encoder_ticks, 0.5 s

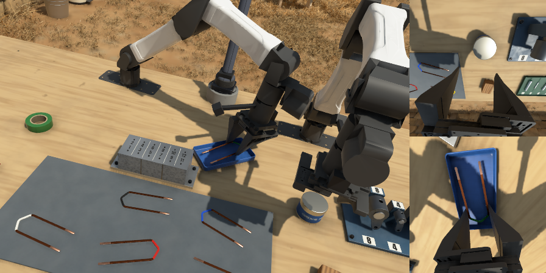R joints 73 49 58 77 98 -65, 245 96 25, 11 -12 -99, -66 -75 2, 43. L joints 1 22 80 76 89 -5, 395 297 112, 4 -1 -100, 10 100 -1, 75. Camera 887 137 562, -76 -14 -63, -30 94 14
2882,2610,2712,2927,3162,1309,43,2056,2295,2961,2911,3063,1993,75

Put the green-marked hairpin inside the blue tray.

2876,2606,2739,2904,3161,1312,38,2056,2295,2961,2911,3063,1993,75
